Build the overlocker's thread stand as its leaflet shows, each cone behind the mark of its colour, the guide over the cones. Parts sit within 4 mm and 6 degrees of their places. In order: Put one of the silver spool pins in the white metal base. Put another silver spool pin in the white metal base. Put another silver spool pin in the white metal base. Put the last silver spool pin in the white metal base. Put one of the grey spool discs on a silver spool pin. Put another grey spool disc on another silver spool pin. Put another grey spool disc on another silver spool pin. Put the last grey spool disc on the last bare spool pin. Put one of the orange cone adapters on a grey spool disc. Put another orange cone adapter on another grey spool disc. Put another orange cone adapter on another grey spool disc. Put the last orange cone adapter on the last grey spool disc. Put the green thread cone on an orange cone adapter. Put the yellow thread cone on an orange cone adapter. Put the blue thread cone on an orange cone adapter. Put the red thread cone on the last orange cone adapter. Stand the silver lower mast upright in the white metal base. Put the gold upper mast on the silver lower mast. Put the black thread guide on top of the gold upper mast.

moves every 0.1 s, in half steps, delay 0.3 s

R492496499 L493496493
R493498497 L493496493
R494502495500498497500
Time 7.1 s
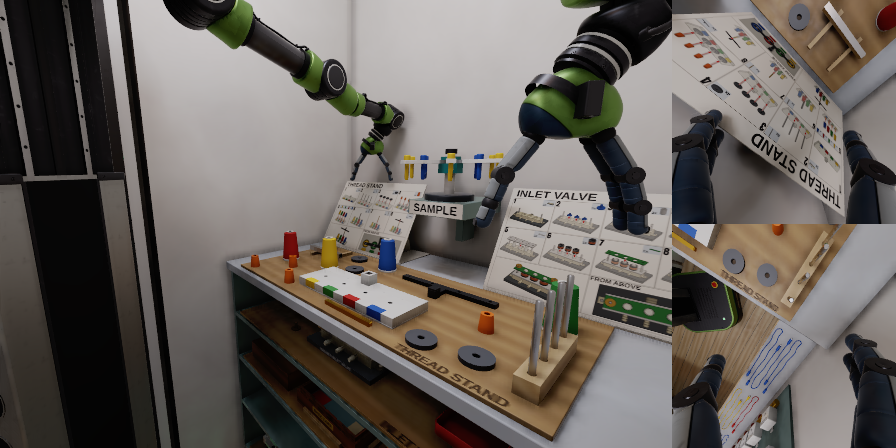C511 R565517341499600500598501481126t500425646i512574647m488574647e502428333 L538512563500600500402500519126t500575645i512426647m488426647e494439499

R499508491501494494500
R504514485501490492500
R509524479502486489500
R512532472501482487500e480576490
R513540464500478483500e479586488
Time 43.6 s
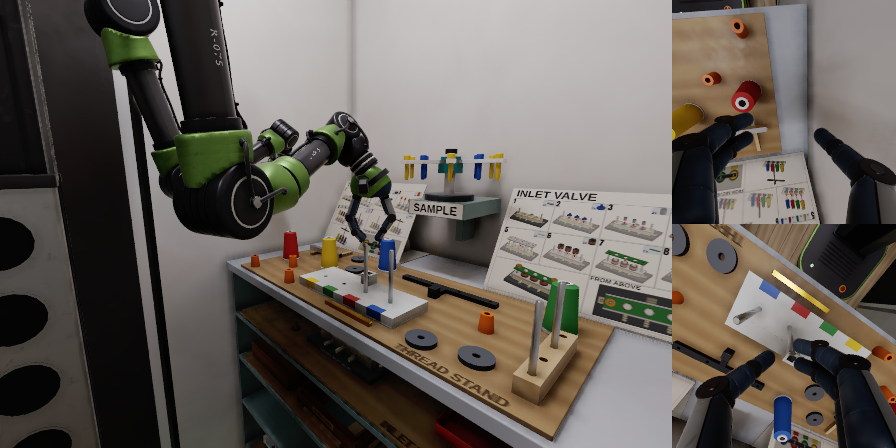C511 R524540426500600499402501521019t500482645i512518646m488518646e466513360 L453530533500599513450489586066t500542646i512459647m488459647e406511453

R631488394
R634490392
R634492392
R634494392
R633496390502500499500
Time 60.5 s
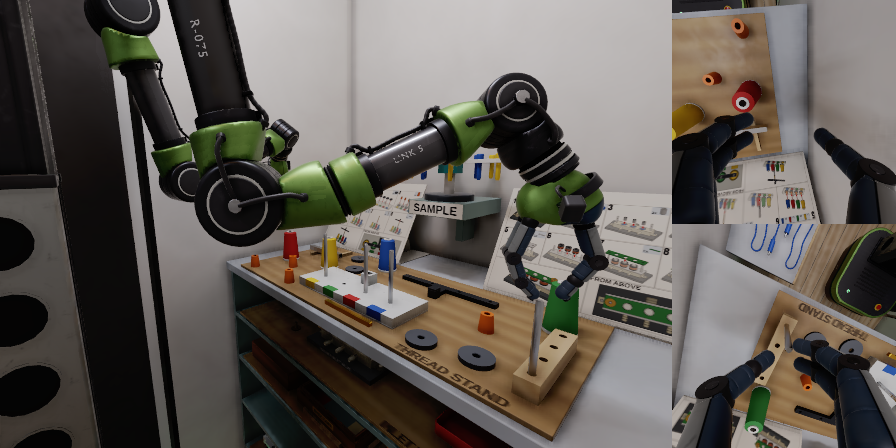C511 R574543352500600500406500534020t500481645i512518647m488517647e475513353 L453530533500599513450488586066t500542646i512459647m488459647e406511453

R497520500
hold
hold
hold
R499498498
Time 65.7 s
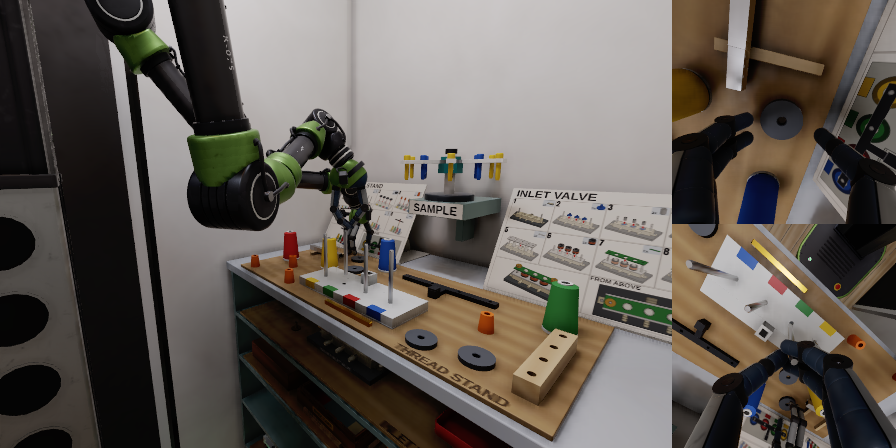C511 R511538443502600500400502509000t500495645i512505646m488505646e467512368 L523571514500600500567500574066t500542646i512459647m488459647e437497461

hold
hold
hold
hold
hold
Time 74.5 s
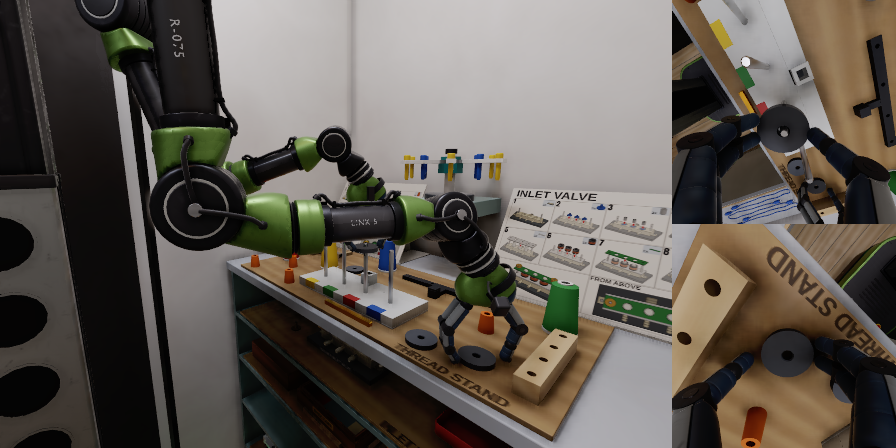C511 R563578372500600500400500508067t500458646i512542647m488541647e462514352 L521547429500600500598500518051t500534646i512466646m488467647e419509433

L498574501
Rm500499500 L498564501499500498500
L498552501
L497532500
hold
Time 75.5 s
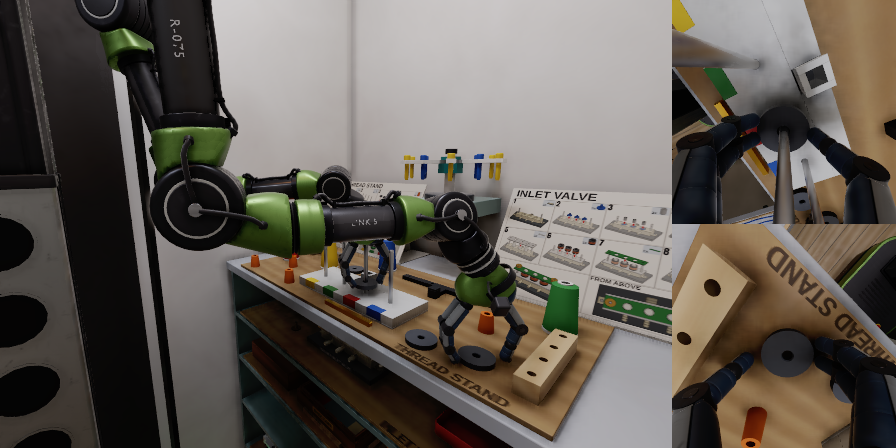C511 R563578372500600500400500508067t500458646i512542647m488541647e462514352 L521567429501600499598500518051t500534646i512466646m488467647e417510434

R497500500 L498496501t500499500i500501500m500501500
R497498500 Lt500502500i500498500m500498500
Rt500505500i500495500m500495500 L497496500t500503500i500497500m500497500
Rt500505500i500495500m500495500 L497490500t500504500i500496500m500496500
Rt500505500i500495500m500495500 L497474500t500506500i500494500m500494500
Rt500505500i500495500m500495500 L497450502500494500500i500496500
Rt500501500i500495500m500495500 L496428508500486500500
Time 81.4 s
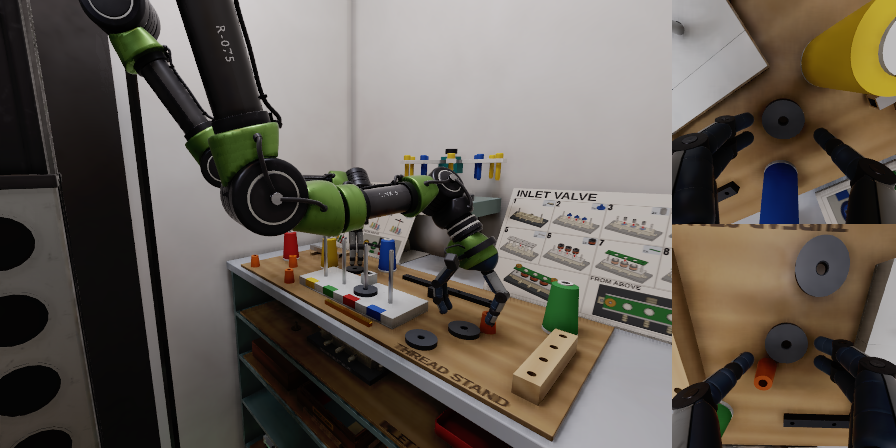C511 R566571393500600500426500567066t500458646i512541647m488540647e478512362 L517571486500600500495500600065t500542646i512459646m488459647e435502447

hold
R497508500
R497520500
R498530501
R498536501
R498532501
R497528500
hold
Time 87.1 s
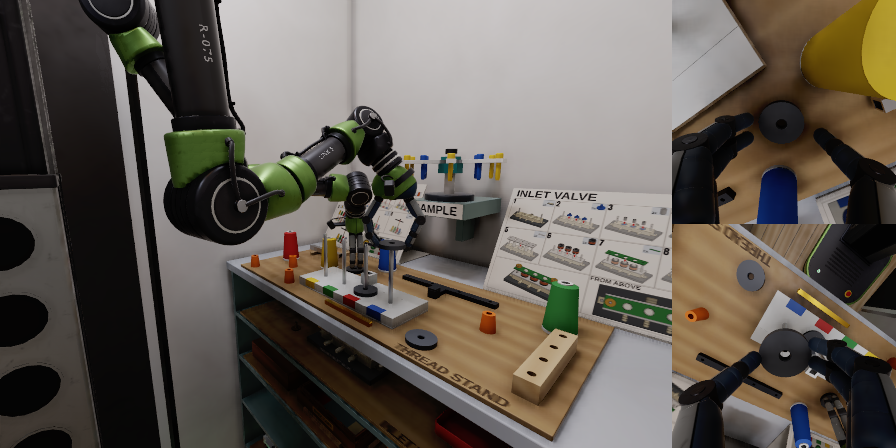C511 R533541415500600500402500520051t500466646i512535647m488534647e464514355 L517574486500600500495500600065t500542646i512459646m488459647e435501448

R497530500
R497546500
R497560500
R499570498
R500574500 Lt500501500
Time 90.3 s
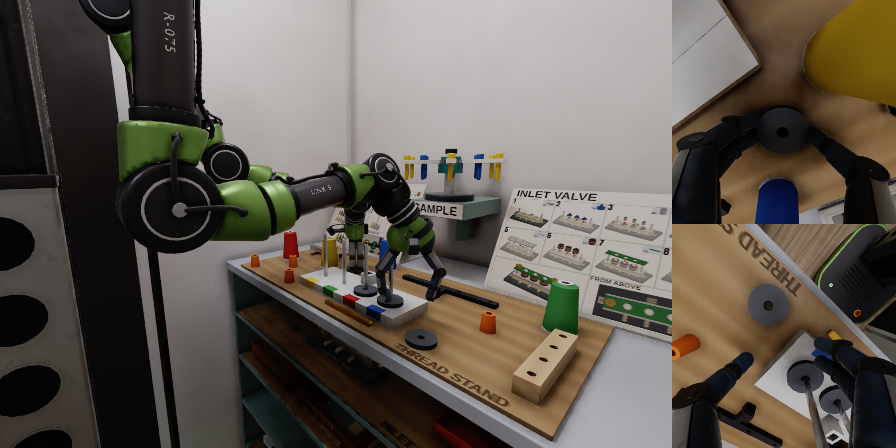C511 R539564396500600500400500504066t500458646i512541647m488541647e453513346 L517578486500600500495500600051t500533645i512466646m488465647e436500448

R502530486 L488406449500506500500
R500518493 L483394428497510500500
L479386412496512498500
L475386403494514499500
L472390392496516498500
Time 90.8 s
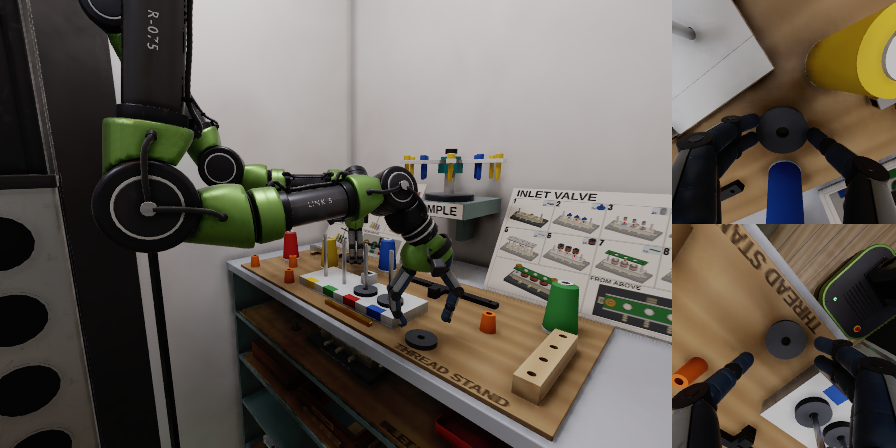C511 R543570386499600500400499495066t500458646i512541647m488541647e449513346 L516567483500600500496500600051t500533645i512466646m488465647e433503446

L474398388497520500500
L476414387498522501500
L479432392501522502500
L484456406502520503500
L488478425502516503500
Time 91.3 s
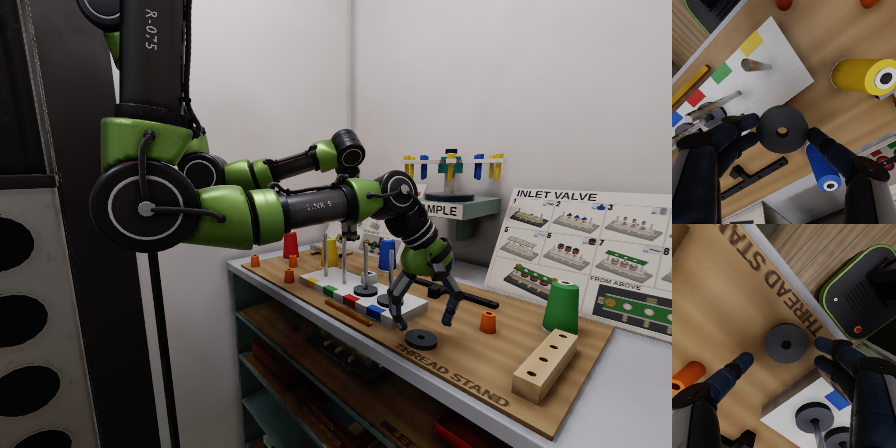C511 R543571386500600500400500495066t500458646i512541647m488541647e448513346 L512546464502600498506502600051t500533645i512466646m488465647e425507439

L493502449502512503500
L494518467501508502500
L496520483
L495514493
hold
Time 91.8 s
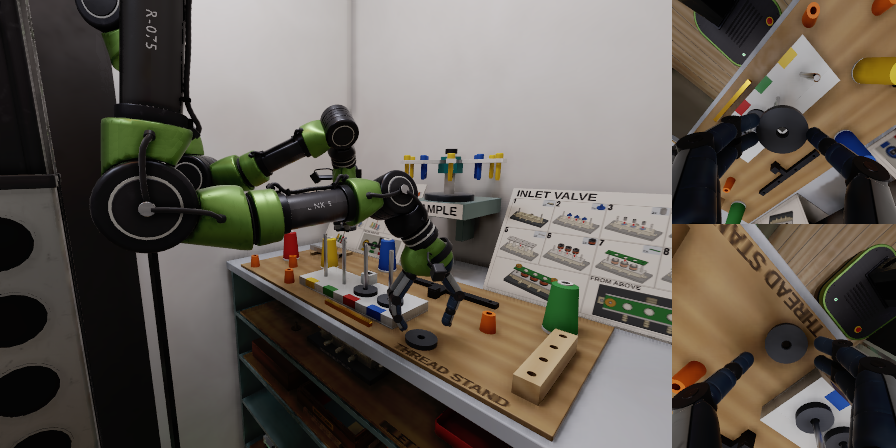C511 R543571386500600500400500495066t500458646i512541647m488541647e449513346 L509537446500600500518500598051t500533645i512466646m488465647e423508434

hold
hold
hold
R497510500500498500500 L497500500
R496520501 L498504497
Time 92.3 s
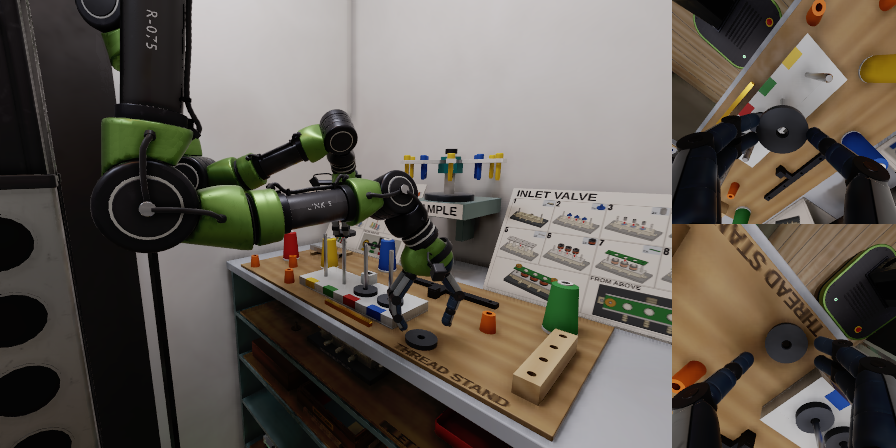C511 R543571386500600500400500495066t500458646i512541647m488541647e449513346 L508540444500600500520500598051t500533645i512466646m488465647e422508434

R496532501 L498508497
R497536502 L496512498
R498532501 L497512500
R497526500 L497514500
R497516500 L497522500
L497532500
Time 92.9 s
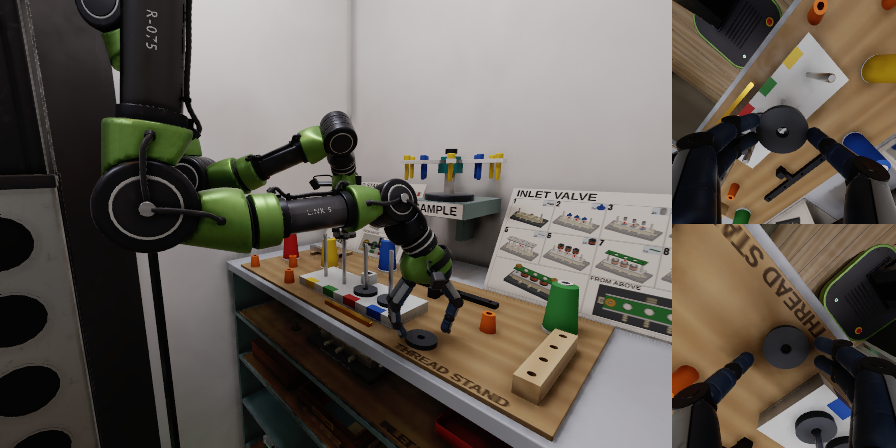C511 R543575386499600500400499494066t500458646i512541647m488541647e449513346 L508541444500600500520500598051t500533645i512466646m488465647e422508434

L496546501
L497560500
L496570501500500497500
L497574500
Ri500501500 L497576500
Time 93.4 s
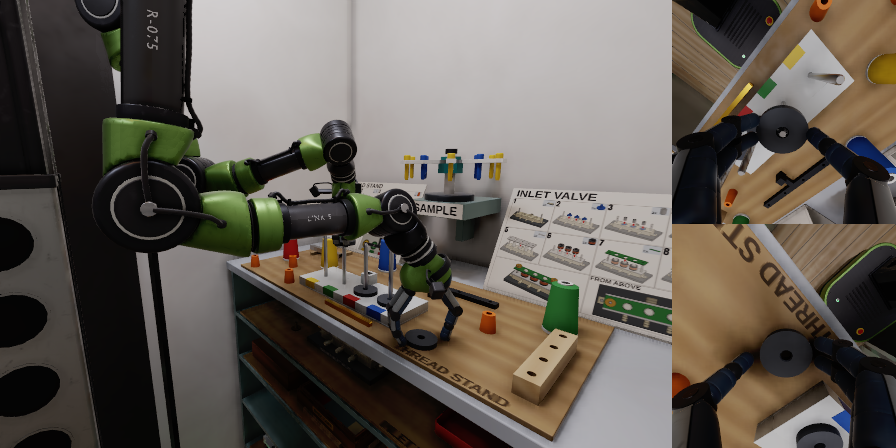C511 R543578386500600500400500494066t500458646i512541647m488541647e449513346 L508546444500600500520500598051t500533645i512466646m488465647e421508434

L497574500
L497564500
L497552500
L498532501
hold
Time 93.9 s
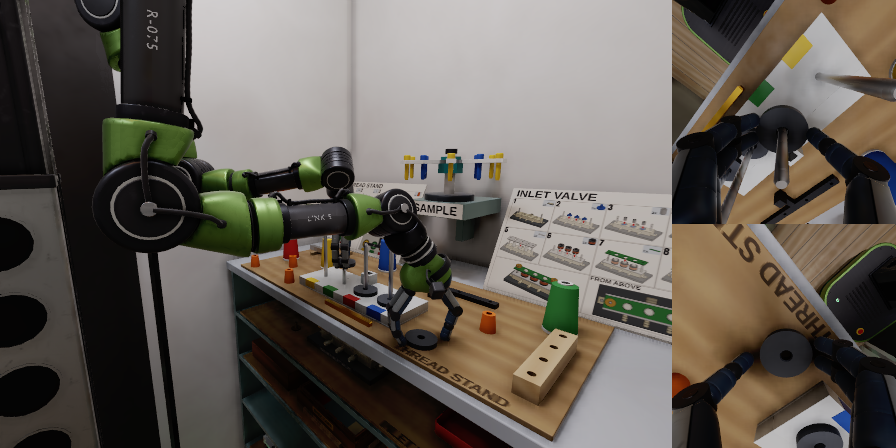C511 R543578386500600500400500494066t500458646i512541647m488541647e449513346 L508561444501600500520500598051t500533645i512466646m488465647e418509434

L498504501499500498500
hold
hold
Rm500501500
Rt500505500i500495500m500495500 L497498500t500498500i500502500m500502500
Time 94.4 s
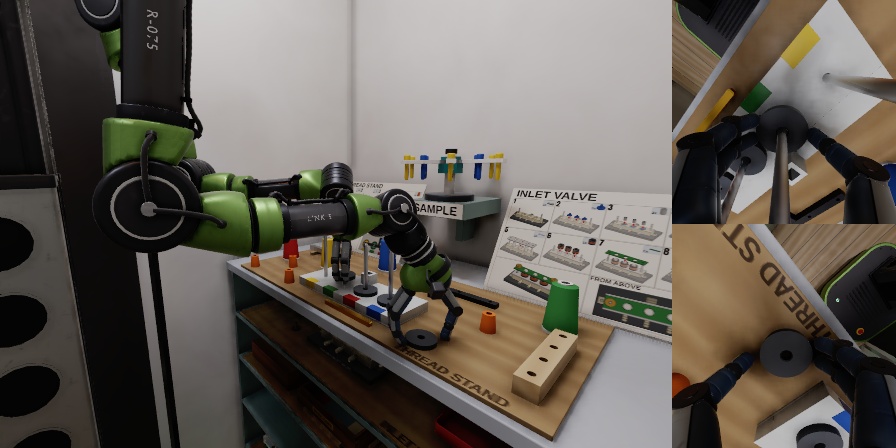C511 R543578386500600500400500494066t500458646i512541646m488541647e449513346 L508568444501600500520500598051t500533645i512466646m488465647e418509434

R499500498 L497496500t500499500i500501500m500501500
Lt500502500i500498500m500498500
R499498498t500505500i500495500m500495500 Lt500503500i500497500m500497500
Rt500505500i500495500m500495500 L497490500t500504500i500496500m500496500
Rt500505500i500495500m500495500 L497474500t500507500i500495500m500495500
Rt500505500i500495500m500495500 L494460502m500497500
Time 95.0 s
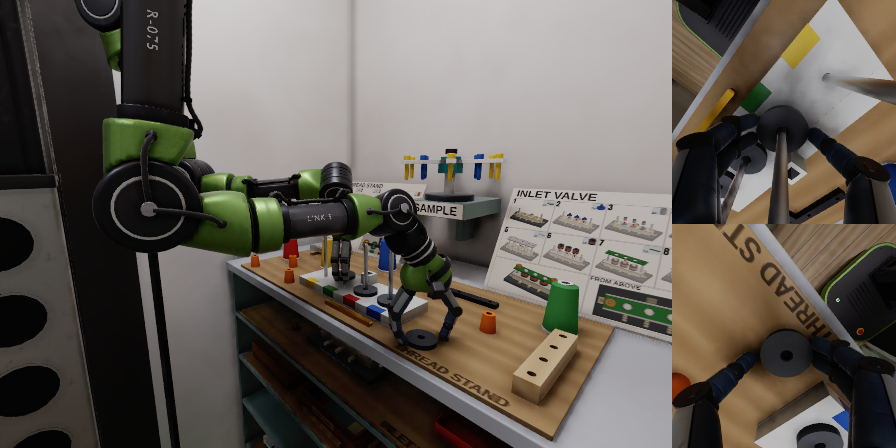C511 R543578386500600500400500494060t500461646i512538647m488538647e449513346 L508567444501600500520500598054t500535645i512465646m488464647e418509434

Rt500501500i500495500m500495500 L487456509500502500500i500497500m500498500
Rt500503500i500499500m500499500 L473460521500504497500
Rt500506499i500497499m500497499 L453470538498506497500
L429478556498506497500
Ri500496499m500496499 L406484575497506495500
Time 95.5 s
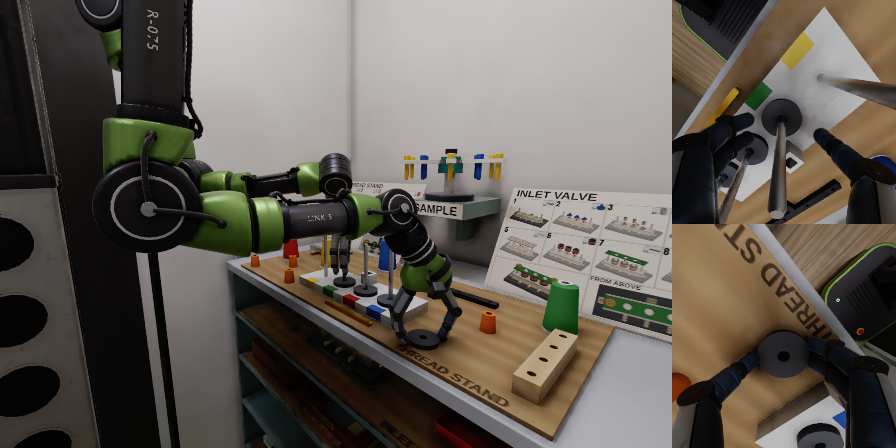C511 R543578386500600500400500494052t500464646i512533647m488533647e449513346 L507562445502600500521500598065t500542645i512460646m488459647e417510434

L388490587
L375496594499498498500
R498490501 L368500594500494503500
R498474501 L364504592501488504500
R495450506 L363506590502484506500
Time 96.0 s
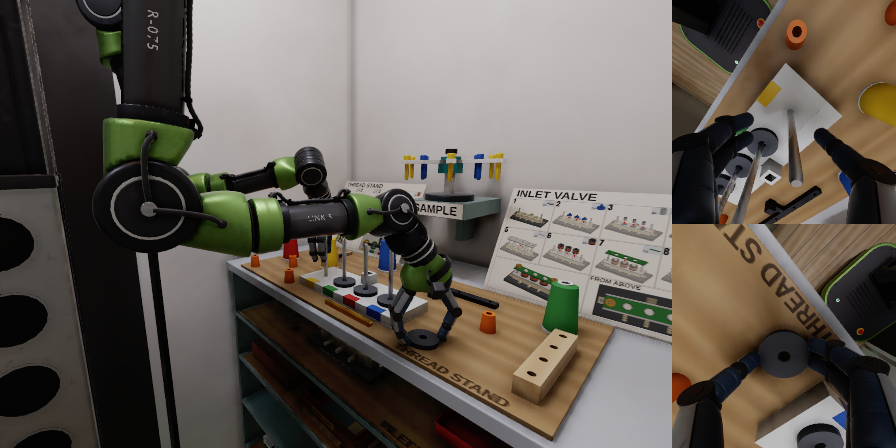C511 R543578386500600500400500494052t500465645i512533646m488533646e449513346 L492558458504600497524502597066t500542645i512459646m488459647e402513437

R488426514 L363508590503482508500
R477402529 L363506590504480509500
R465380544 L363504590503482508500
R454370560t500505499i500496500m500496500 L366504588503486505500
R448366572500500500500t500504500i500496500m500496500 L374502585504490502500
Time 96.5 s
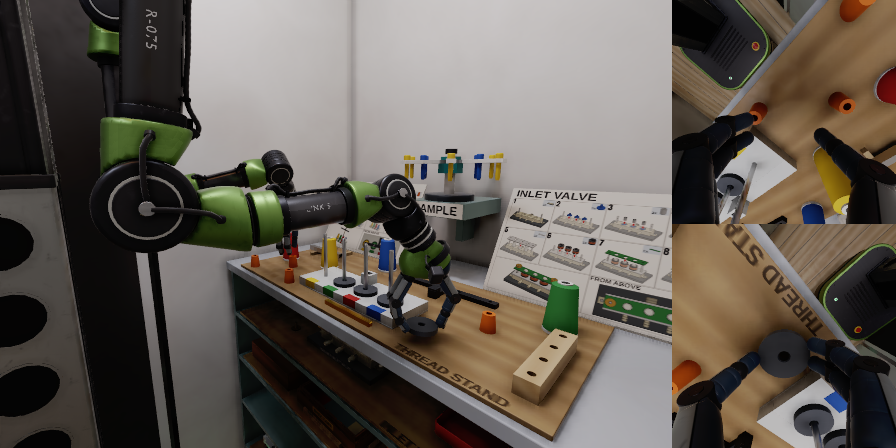C511 R542570387500600500400500494052t500465645i512533646m488533646e449513346 L466559477501600498516502599066t500542645i512459646m488459647e383513434

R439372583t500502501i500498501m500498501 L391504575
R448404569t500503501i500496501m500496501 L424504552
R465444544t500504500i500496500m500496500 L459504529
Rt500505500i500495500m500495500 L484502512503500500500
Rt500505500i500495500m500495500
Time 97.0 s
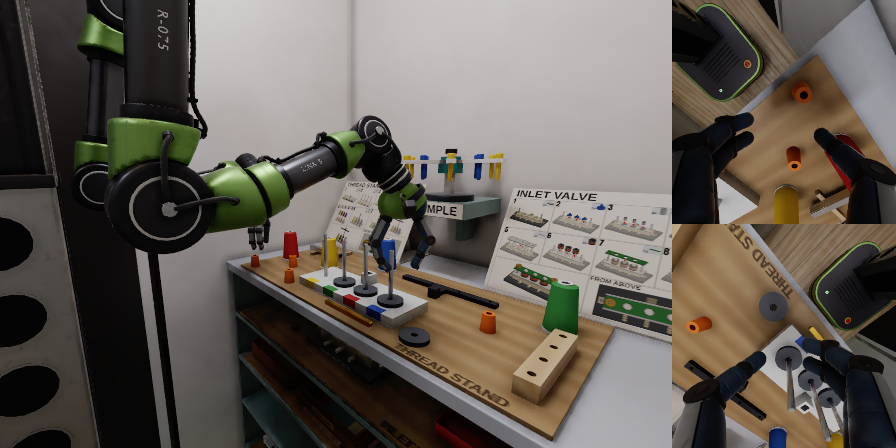C511 R533545400501600500400501494039t500472645i512527646m488528646e452513344 L442560495500600499508501600066t500542645i512459646m488459647e374512425

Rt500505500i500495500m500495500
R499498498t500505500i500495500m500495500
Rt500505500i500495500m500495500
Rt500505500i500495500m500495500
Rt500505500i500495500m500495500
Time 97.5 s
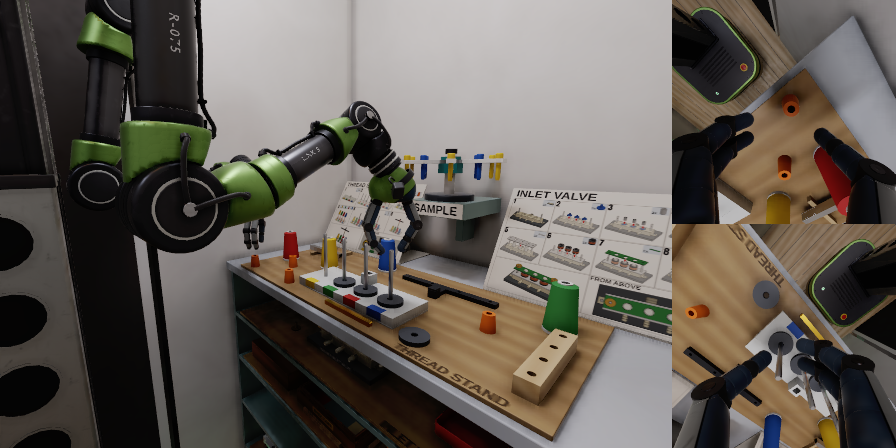C511 R531541404500600500400500494026t500479645i512521647m488521647e455513346 L439560497499600500507500600066t500542645i512459646m488459647e374511422

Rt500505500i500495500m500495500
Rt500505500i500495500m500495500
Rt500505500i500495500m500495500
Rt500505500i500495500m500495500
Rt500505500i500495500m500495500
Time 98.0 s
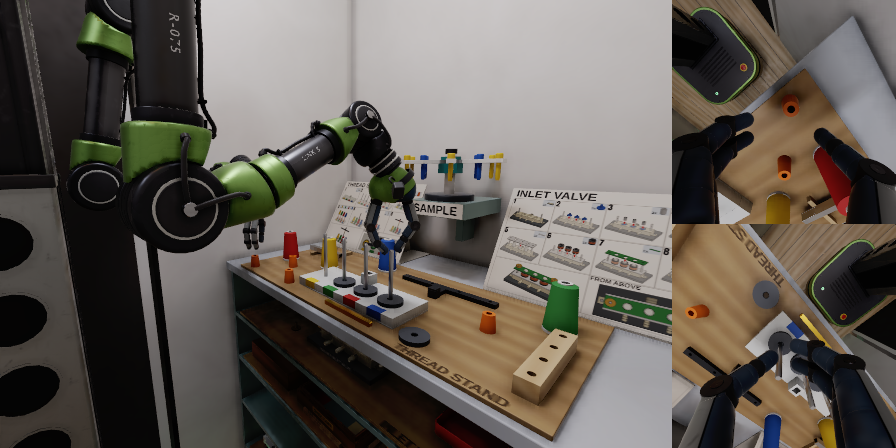C511 R531541404500600500400500494011t500486645i512514647m488514647e455513346 L439560497499600500507500600066t500542645i512459646m488459647e374511422

R501510492t500491500i500508500m500508500 L492508503t500492500i500508500m500508500
R510530476t500481500i500518500m500518500 L481526511t500488500i500512500m500512500
R520560456t500475500i500526500m500526500 L474536516500500497500t500488500i500512500m500512500
R533588440t500474500i500525500m500525500 L479530512t500492500
R540606432i500518500m500518500 Lt500496499m500503499
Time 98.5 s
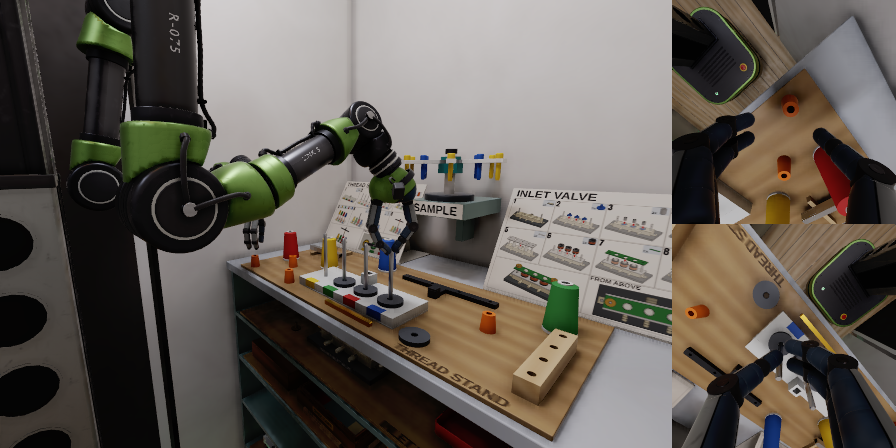C511 R531541404500600500400500494008t500487646i512512647m488512647e455513346 L439561498499600500507500600059t500539646i512462646m488462647e374511422

R543608433 Lt500498500i500502500m500503500
R539602440 Lt500498500m500502500
R529590457t500499500 Lt500496499i500503499m500504499
R516572474 Lt500499500i500501500m500501500
R506544488 Lt500497500i500503500m500503500
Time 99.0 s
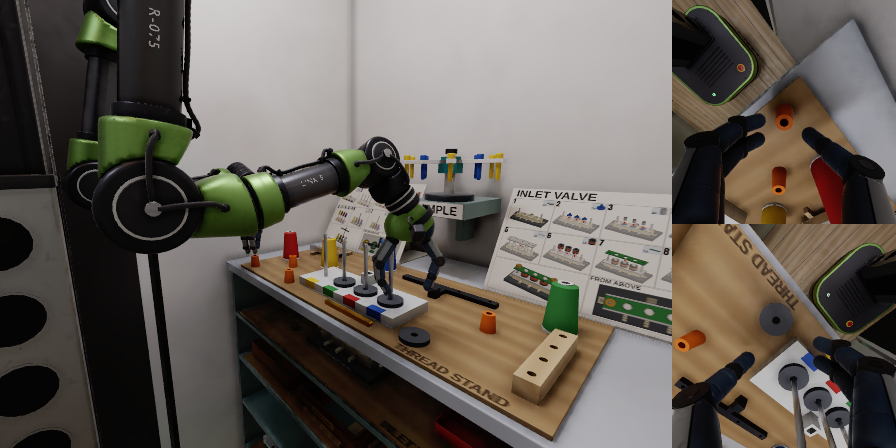C511 R538559392499600500400499494065t500458646i512540647m488540647e449513344 L436565500501600500507500600039t500528645i512472647m488472646e374511420

Lt500499501i500501501m500501501
Lt500498500i500501500m500501500
Lt500501500i500501500
Lt500501500
R499500498 Lt500501500
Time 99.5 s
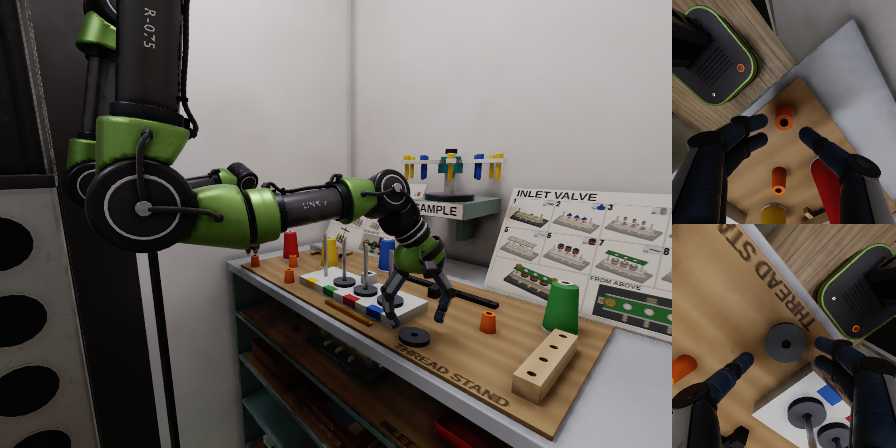C511 R540570388500600500400500494067t500458646i512541647m488541647e448512345 L436566500500600500507500600033t500525645i512474647m488475647e374511420

R499508498
R497520500500502500500
R498530501
R498536501
R500534500
R499530498
R499520498
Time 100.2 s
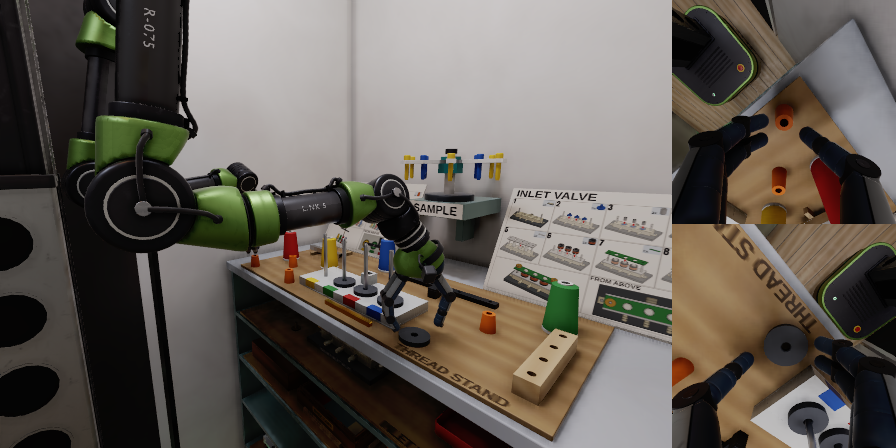C511 R540573388500600500400500495067t500458646i512541647m488541647e448512345 L436566500500600500507500600033t500526645i512475646m488475646e374511420

hold
hold
hold
R499502498500500500500t500503500i500497500m500497500
R499500498500500503500t500505500i500495500m500495500
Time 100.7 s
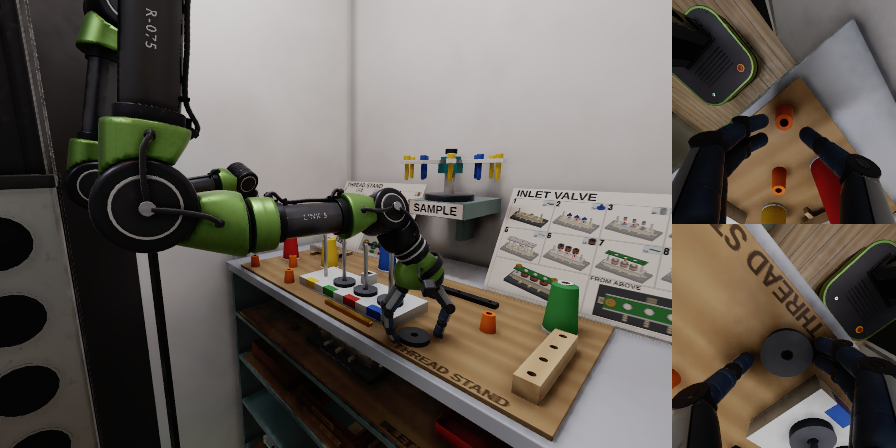C511 R540578388500600500400500495067t500458646i512541647m488541647e449513345 L436565500500600500507500600033t500526645i512475646m488475646e374511420

hold
Rt500505500i500495500m500495500
Rt500505500i500495500m500495500
Ri500495500m500495500
Rt500505500i500495500m500495500
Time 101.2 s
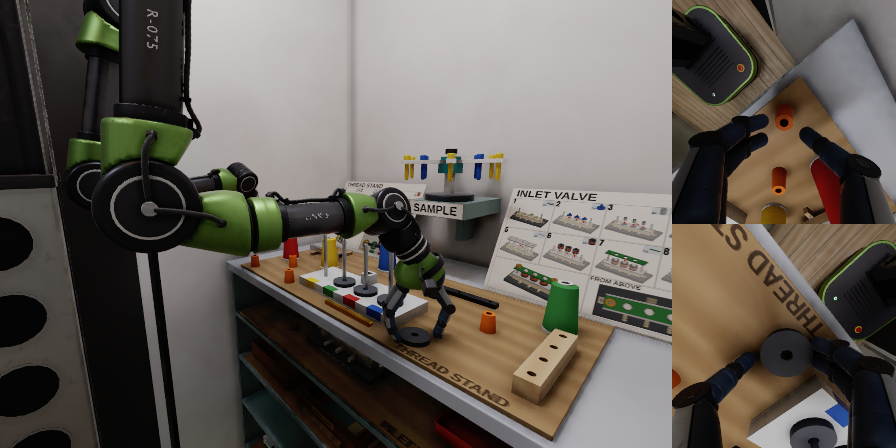C511 R541578388499600500400499495061t500460646i512537647m488537647e449513345 L436566500500600500507500600033t500526645i512475646m488475646e374511420

Rt500505500i500495500m500495500
Rt500505500i500495500m500495500
Rt500502500i500499500m500499500
Rt500505499i500497499m500497499
Rt500506499
Rt500507499i500496499m500496499
Rt500506499
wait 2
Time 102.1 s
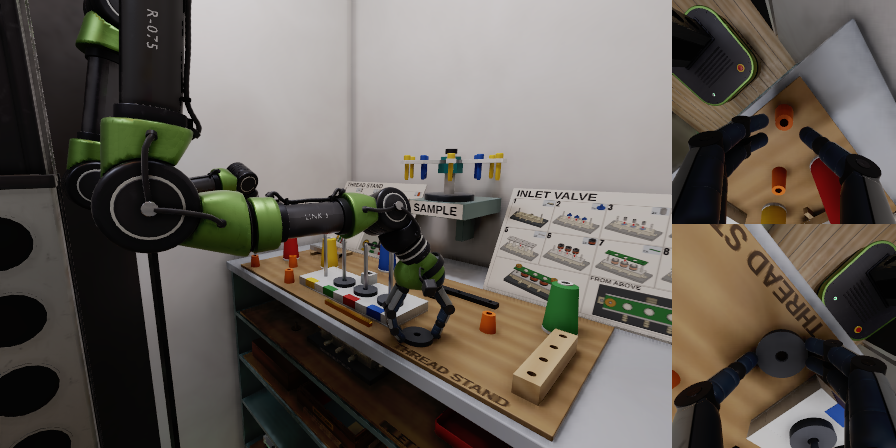C511 R541578388499600500400499495052t500463645i512531647m488531647e449513345 L436566500500600500507500600033t500526645i512475646m488475646e374511420

R499490498500500500500
R497478500
R497460502
R491444509
R482422520
R474402533
R464382546
R455370557
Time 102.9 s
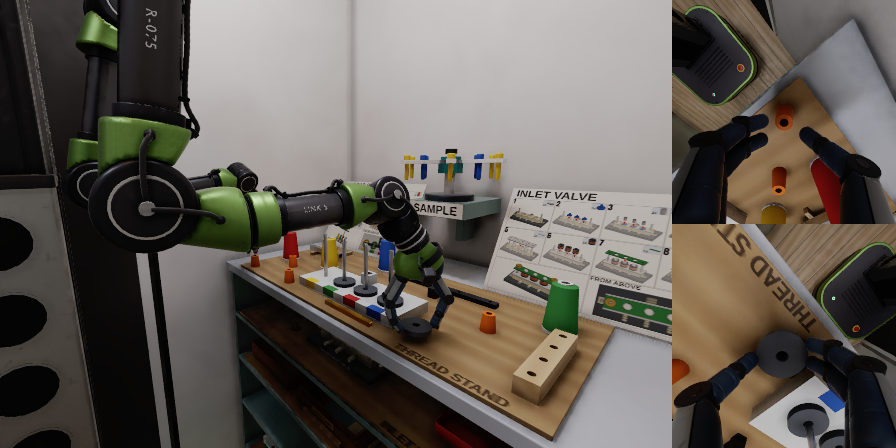C511 R540572389499600500400499495051t500463645i512531647m488531647e448513345 L436565500500600500507500600033t500526645i512475646m488475646e374511420

R447366567
R442368573500500500500
R436378583
R433390592
R426412602
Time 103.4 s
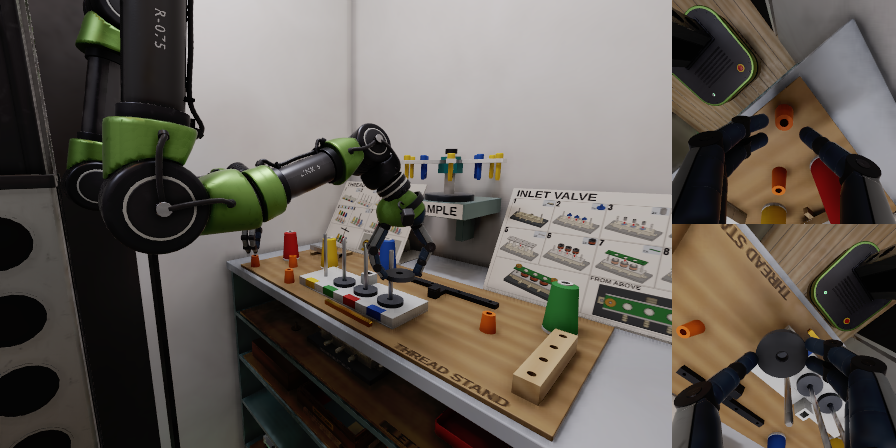C511 R532549399499600500400499495051t500463645i512531647m488531647e451513344 L436565500500600500507500600033t500526645i512475646m488475646e374511420

R423432612
R418456623501500502500
R415476629
R413494636
R413504636
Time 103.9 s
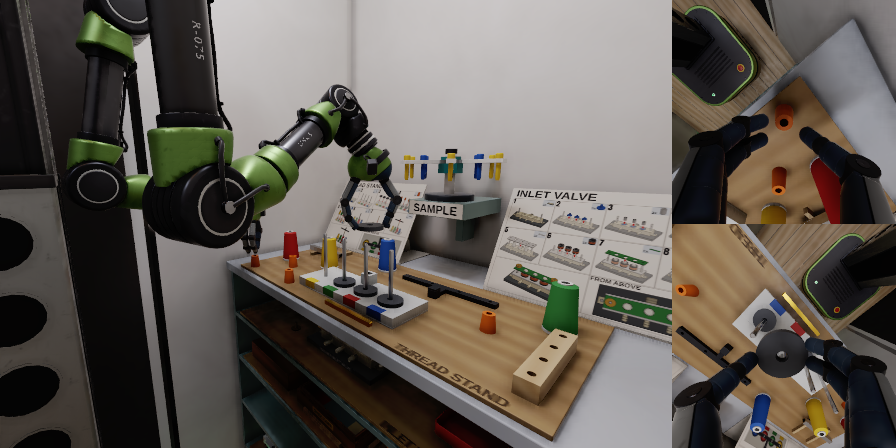C511 R519530419500600499400500495051t500463645i512531647m488531647e461514351 L436566500500600500507500600033t500526645i512475646m488475646e374511420

R418512630
R426518617
R441528593
R455538571
R473548544
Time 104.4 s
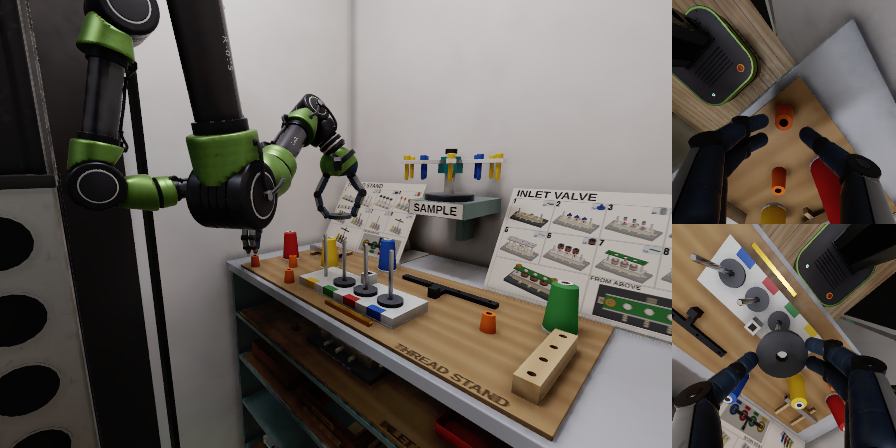C511 R504529446500600499400500495051t500463645i512531647m488531647e466512369 L436566500500600500507500600033t500526645i512475646m488475646e374511420

R485552523
R491540509
R497524502
R499510498502500499500
hold
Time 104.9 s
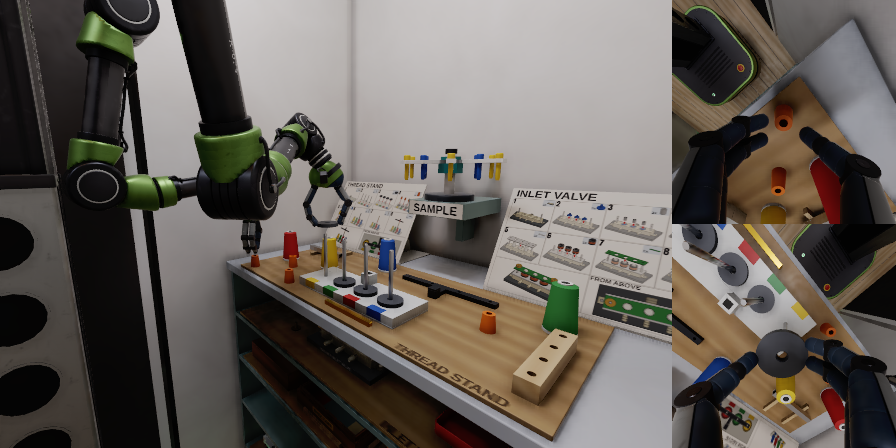C511 R497538458499600499400499495051t500463645i512531647m488531647e466510377 L436566500500600500507500600033t500526645i512475646m488475646e374511420

hold
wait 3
R502498496
hold
hold
hold
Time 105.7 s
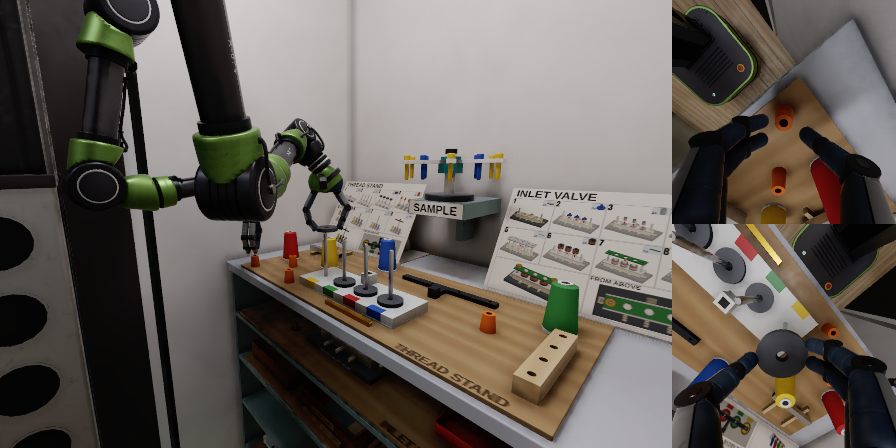C511 R497540458500600500400500495051t500463645i512531647m488531647e465511376 L436566500500600500507500600033t500526645i512475646m488475646e374511420

hold
R495500496 L499510498
R492502496 L499520498501500502500
R489502495 L499532498
R491504494 L500536497
R492506496 L500534497
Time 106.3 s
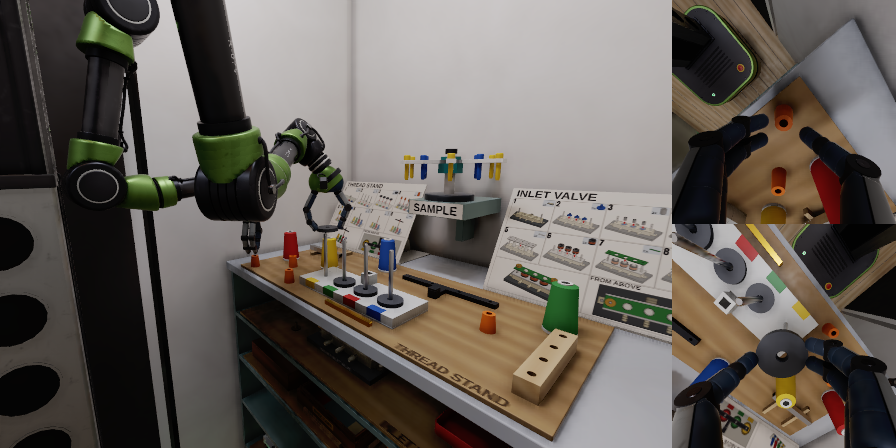C511 R497540458500600500400500495051t500463645i512531647m488531647e465511376 L436566500500600500507500600033t500526645i512475646m488475646e374511420

R495512496 L499528498
R499516498 L499518498
R499520498 L499508498
R500534497
R499550498
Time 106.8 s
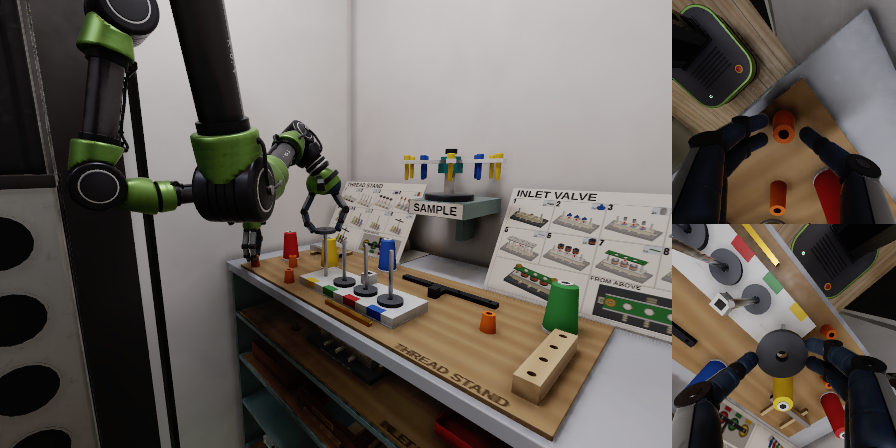C511 R495542458500600500400500495051t500463645i512531647m488531647e465511375 L436573500500600500507500600033t500526645i512475646m488475646e374511420

R499568498
R499578498501500502500
R499586496
R499586496500500503500
R500576497
